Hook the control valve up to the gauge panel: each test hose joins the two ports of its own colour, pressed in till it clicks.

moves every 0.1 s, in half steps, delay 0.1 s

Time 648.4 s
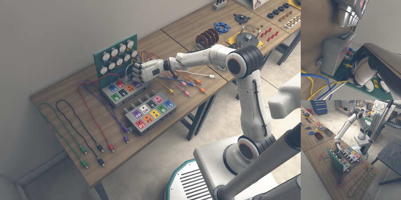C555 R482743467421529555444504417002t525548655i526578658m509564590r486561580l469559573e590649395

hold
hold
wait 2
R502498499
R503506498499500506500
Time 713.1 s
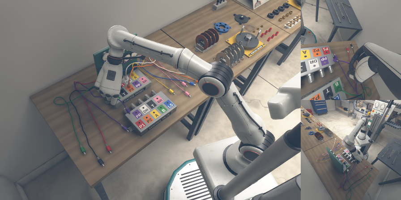C555 R467725404494599514474512404000t525563654i526580657m509564589r485561580l469559572e564654377

R469524446490550506500
R474530455492544505500
R484538463494534506500
R490546473496526505500
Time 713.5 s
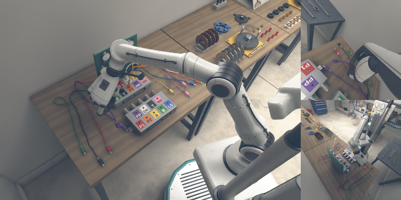C555 R460732392496600508440504420000t525563654i527580657m509564589r485561580l469559572e569648372

R492548484498518504500
R493550493498510504500
R490548504499506503500
R487546513499504503500
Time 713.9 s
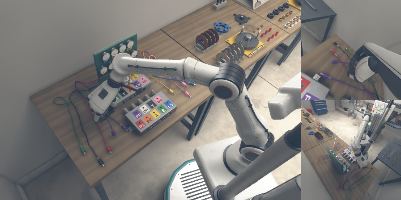C555 R457742388496600505429501430000t525563654i527580657m509564589r485561580l469559572e569647370

R484544520t503521486i504478486m500500499r500500499
R483542522t503519488i504480488
R483540522t503521486i504478486
R484540520t504524484i505475484
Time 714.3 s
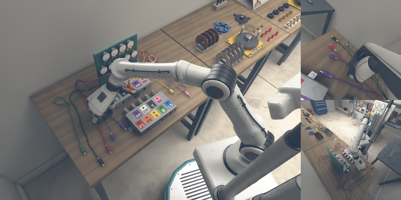C555 R453752392495600505428500431000t524563654i526580657m509564589r485561579l469559572e564653373

R486538518
R489536516
R492532514
R493524511t503522485i504477485
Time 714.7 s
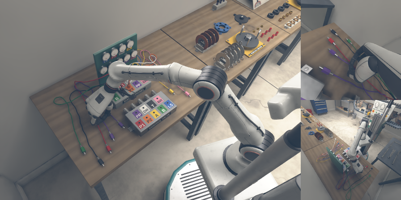C555 R449761396495600505428500431000t525563654i527580657m509564588r485561579l469559572e559659377

R495514508t503518488i503480488m500501499r500501498l500501499
R499508503t502514491i502484491m500501497l500501498
R500502500t501511494i501488494m500501498
Rm500500501l501500500
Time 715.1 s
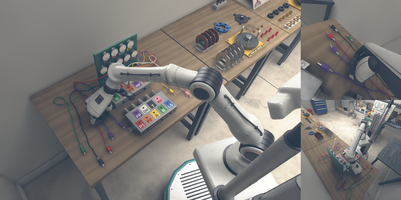C555 R448766398495600505428500431000t525562654i526580657m509565588r486562578l468560571e557662378

Rr500500501l501500501
Rm500499502
hold
Rt501503496i501494495m500499504r500499502l501498503
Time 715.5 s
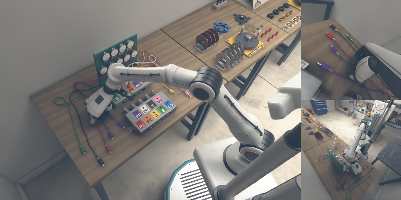C555 R448766398495600505428500431000t524562655i526580657m509564588r486562579l468560571e557662378

Rt500488499i499506498m500497510r500497509l501498504
Rt500478502i498514499m499501511r500498509l501497507
Rt500478501i498515501m499499512r500497511l501497510
Rt500487500l501498508
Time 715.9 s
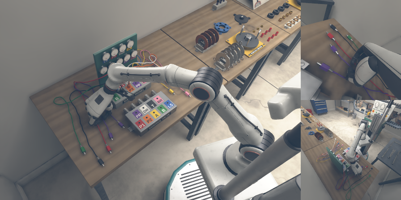C555 R448766398495600505428500431011t524545655i525590656m509563599r486559588l469557578e557662378

Rt500496499m500499504
hold
Rr500500501
R503496498
R505492497
R507480493
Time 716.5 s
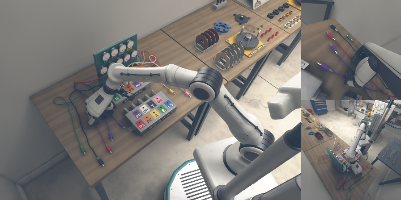C555 R448766398495600505428500431020t524537654i524596656m509562605r486557594l470555584e557662378

R510468489498502497500
R515462479489508490500
R520464471480512487500
R524472464470518479500
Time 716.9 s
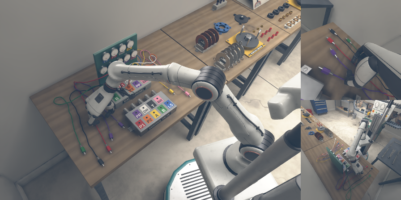C555 R449761396497600503427500432020t524537654i524596656m509562605r486557594l470555584e558659377

R527484457462522474500
R526492458461522472500
R523496465466520476500
R516498476478514483500
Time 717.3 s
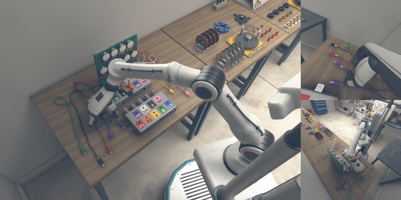C555 R456756385514596477416499445020t524537654i524596656m509562605r486557594l470555584e558660378

R512504485486508490500
hold
hold
hold
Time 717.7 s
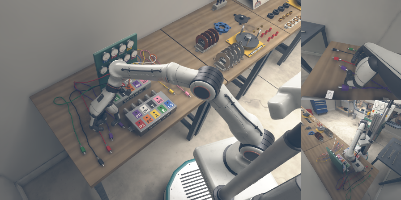C555 R458757381520591465413500451020t524537654i524596656m509562605r486557594l470555584e557662379

hold
R510516489500508500500t500503500i500497500
R518534479500514500500t500505500i500495500
R518540477501512502500
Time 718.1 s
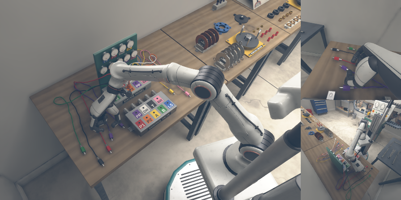C555 R459759380519591463411500455018t524539654i524594656m509562605r486557594l470555584e558661379

R513536480501508502500i501495500
R509526485t500501500i501495500
R506516491t500501500i501495500
R504506495t500503500i500495500
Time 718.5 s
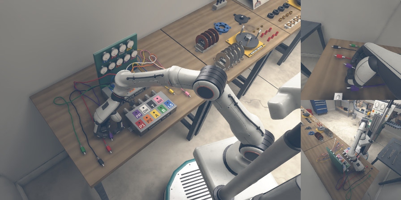C555 R461766376516591463409500459011t524543654i525588657m509562605r486557594l470555584e559659377

Rt500503500i500495500
Rt500504500i500495500
Rt500504500i501495500
Rt500499500i500499500
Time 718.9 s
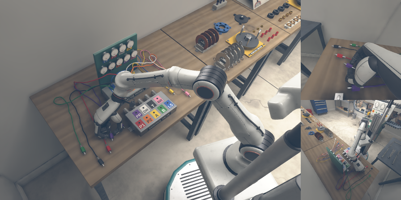C555 R461767376516591463409500459005t524546655i525583657m509562605r486557594l470555584e559659377

Rt501509496i502490495m500500498r500501498l500500499
Rt502519491i503481489m500500495r500500496l501501496
Rt503526487i505475485r500500496
Rt503524489i505478487m500500495r500500496l501501496
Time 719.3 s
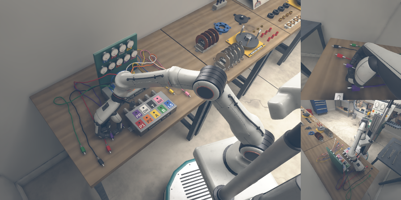C555 R461767376516591463409500459001t524548654i526580656m509562601r486557591l470556581e559659377

Rt503522490i504480489m500500496r500500496l501501497
Rt503523489i505479488m500500496r500500496l500501497
Rt503524488i505478487m500500496r500501496l500501497
R502498499i505477486m500500496r500501496l500501497
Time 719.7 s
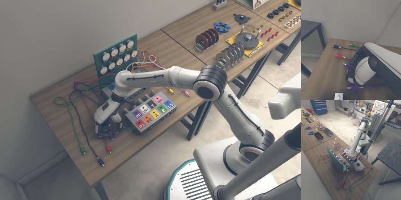C555 R461766376516591463409500459000t525549654i526579656m509562596r486557586l470557577e559659377

R503490501t503525487m500500496r499501496l500501497
R506472501504500502500
R506452506507498507500t503523489i505479488m500501497r499501497l500501497
R510436515514492515500t502518491i504483490m500501497r500501497
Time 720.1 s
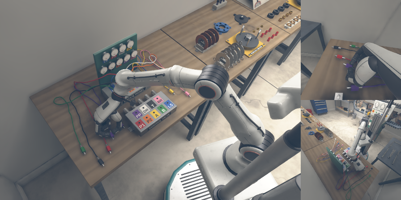C555 R462763377515592465409499459000t525549654i526579657m509562591r486558582l469559574e560657377

R516430525523488521500t502516493i503485492m500501497r500502498l500501498
R520428532532486529500t502514494i503487493m500502498
R525432536539482537500t502516492i503484491r499502499
R527432540542480540500t502519490i503482489m500501500
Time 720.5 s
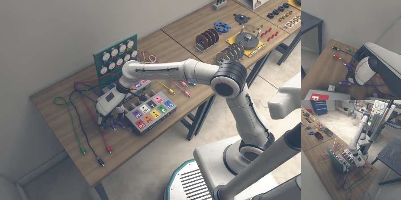C555 R464749384499599484414491450001t524550655i526579657m509564588r486560579l469560571e571647372

R527432542542480540500t503521489i505479487m500500501r500501500l500500501
R527436542542480537500t503524487i503477485
R525438543542482537500t504526485i502475483
R529444550539482537500
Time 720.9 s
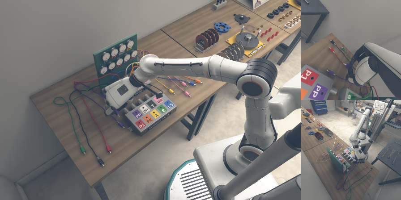C555 R468734395469594513426485434001t524550655i527579657m509564589r486561579l468560572e588636365

R537452562539482537500t504525487i505477485l501500500
R544470581538482535500t503520490i504480488
R549484597537484533500t504522488i505478486
R554496608534484531500t504525486i505476484
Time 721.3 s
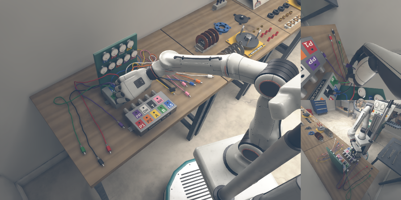C555 R474724411442575532440487421001t524550655i526579657m509564589r486561579l469560572e600632361

R555502614534484531500t504526486i505475483
R555510614534484531500
R553520611534486531500
R541538595530488526500
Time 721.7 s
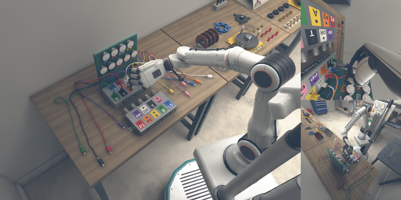C555 R485724436422549540452495412001t525550655i526579657m509564589r486561579l469560572e600634369

R526552576525490522500
R510556553517494515500
R499550532511498510500t503522488i504478486
R492534514t502518491i503482489m500500499r499501498l500500499
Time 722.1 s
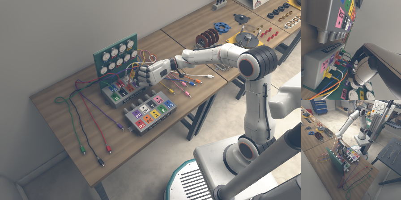C555 R488733451413530540459503409001t525550655i526579657m509564589r486561579l469560572e596641386

R493518504t502514494i502486492m500500498
Rt502516492i501484490m500500499r500501499
Rt502512494i500488492
R502498499i502488493m500500501l501500501
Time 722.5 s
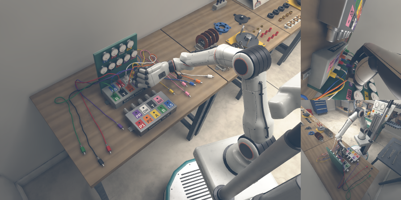C555 R487737452413529541458504409001t524549655i526579657m509564587r486562578l468560571e593644390

Rr500500501
Rm500500501
hold
R503504498
R505516497
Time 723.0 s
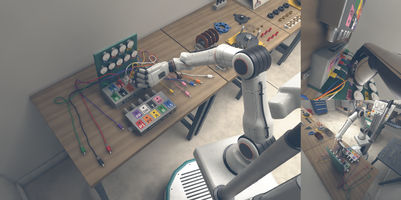C555 R487737452413529541458504409002t525549655i526579657m509564588r486562579l468560572e593644390

R506526499
R504528500499498503500
R504522500
hold
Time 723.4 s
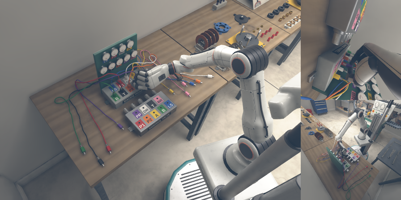C555 R487742452413528540459503409002t525549655i526579657m509564588r486562579l468560572e592647393

hold
hold
hold
R502506499499500498500
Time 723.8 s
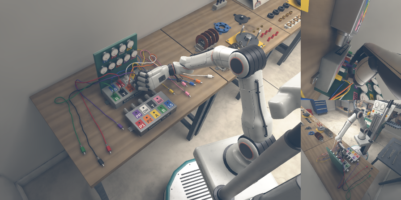C555 R487744452413528540459503409002t525549655i526579657m509564588r486562579l468560572e592647394

R503514498
R505518497
R505518497500502500500
Rt503515493i503485491l501499500
